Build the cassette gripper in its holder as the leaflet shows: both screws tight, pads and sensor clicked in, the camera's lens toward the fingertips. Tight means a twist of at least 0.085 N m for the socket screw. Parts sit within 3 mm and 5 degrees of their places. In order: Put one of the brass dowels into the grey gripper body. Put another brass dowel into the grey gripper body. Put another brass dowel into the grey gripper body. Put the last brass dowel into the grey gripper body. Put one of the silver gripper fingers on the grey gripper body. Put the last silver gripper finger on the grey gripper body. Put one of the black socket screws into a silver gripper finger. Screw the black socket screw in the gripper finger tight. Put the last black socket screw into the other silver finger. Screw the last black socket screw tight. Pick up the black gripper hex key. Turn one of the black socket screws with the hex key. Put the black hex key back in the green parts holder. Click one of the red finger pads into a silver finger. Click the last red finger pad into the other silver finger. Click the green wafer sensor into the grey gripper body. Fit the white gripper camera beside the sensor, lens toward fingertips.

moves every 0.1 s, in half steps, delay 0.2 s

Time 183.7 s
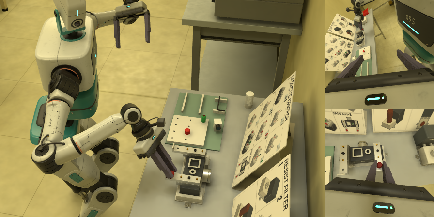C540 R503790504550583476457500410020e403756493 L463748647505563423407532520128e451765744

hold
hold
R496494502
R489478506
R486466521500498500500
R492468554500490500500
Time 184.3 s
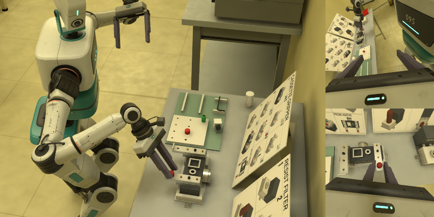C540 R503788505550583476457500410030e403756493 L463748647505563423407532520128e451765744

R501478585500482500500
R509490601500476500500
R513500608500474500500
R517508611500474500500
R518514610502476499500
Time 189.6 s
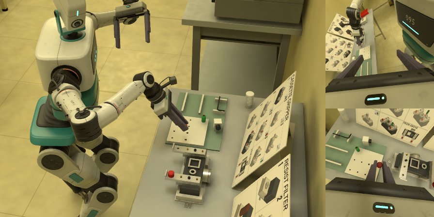C540 R515786558557582497494500400020e432731500 L463748647505563423407532520128e451765744

R479494421500514500500
R487502444498508501500
R493506465498504501500
R494508480
R497508490
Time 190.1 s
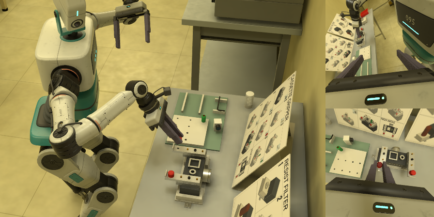C540 R510785539556583492485500401020e418741494 L463748647505563423407532520128e451765744

R501508497
hold
R500502500
hold
hold
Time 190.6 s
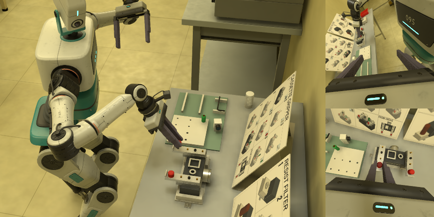C540 R510786538556583491484500401020e417742494 L463748647505563423407532520128e451765744

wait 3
R497504499
R497508499
R500510500
R500510500
R500510500
R500512500
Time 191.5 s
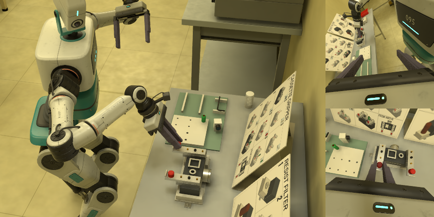C540 R510788538556582491484500401020e417743494 L463748647505563423407532520128e451765744

R500514500
R500516500
R500520500
R500516500
R500504500
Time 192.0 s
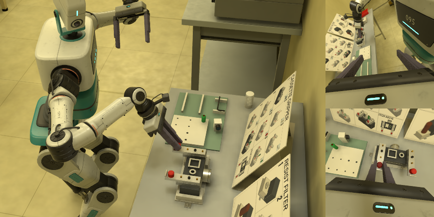C540 R510790538557582491484500401020e416743494 L463748647505563423407532520128e451765744

R500500500
R500496500
hold
hold
R500496500500500500514
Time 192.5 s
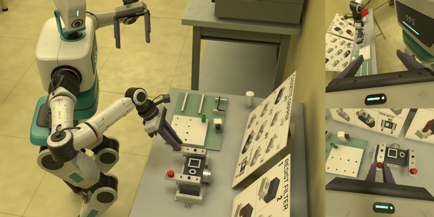C540 R510790538556583491484500401020e416743494 L463748647505563423407532520128e451765744

R500496500500500500510
hold
hold
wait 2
R496494500
R489478501
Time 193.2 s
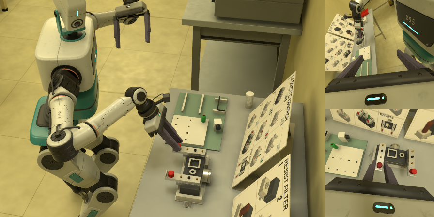C540 R510790538556583491485500401030e416743494 L463748647505563423407532520128e451765744

R490468516499498498500
R505472549499492498500
R521484579499484498500e555450519
R533496595499482498500e567444524
R540504599501480497500e571446533
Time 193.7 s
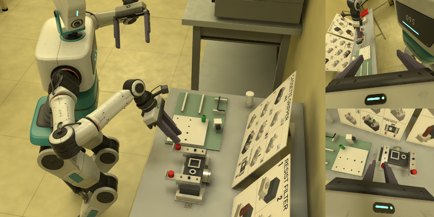C540 R511783548557582494491500400030e422737496 L463748647505563423407532520128e451765744

R542512600501480497500e572450539
R543516597501482497500
R546518598503482496500
R546524593502484495500
R547530586502486495500
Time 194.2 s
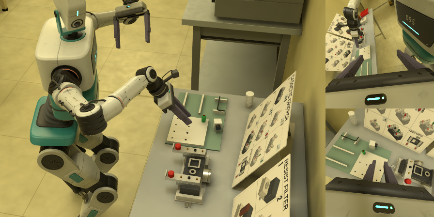C540 R523787575559581505508500400030e444725508 L463748647505563423407532520128e451765744

R544532572501488497500e558496551
R534528548e540498538
R523522527502498499500
R514516511
R508510503
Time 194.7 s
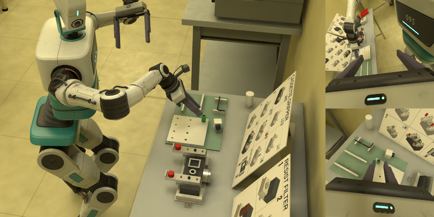C540 R533794592560580509516500401030e458724521 L463748647505563423407532520128e451765744

R504506500
R503504501
hold
R500502500
hold
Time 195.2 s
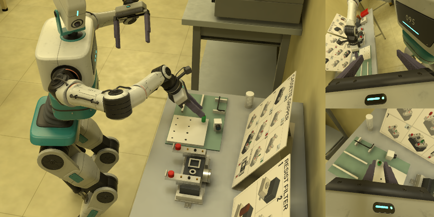C540 R534796592560579510516500401030e459724521 L463748647505563423407532520128e451765744

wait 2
R507516501
R517530502
R520532503
R514528502
R507516501
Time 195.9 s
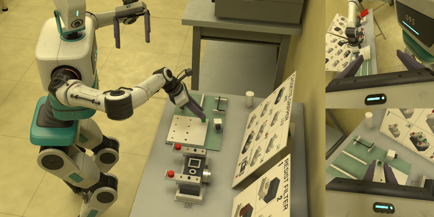C540 R536800593560580510516500401030e461727523 L463748647505563423407532520128e451765744

R503506501
hold
hold
R500500500500500500470
hold
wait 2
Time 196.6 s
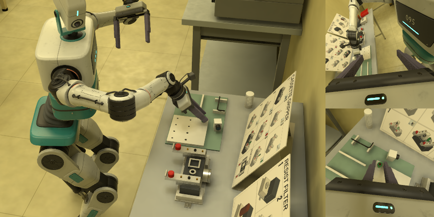C540 R538804593560579510516500401030e462728523 L463748647505563423407532520128e451765744

hold
hold
R500498500
R500486500
R501472497e492482497
R498458488500502500500e485476492
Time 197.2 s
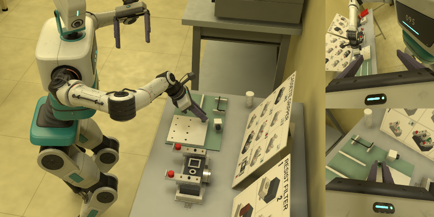C540 R538802593560579510516500401016e462728523 L463748647505563423407532520128e451765744

R495448473500506500500
R491446448500510500500
R486450424500516500500
R483458410500518500500
R482466404500518500500e446502456
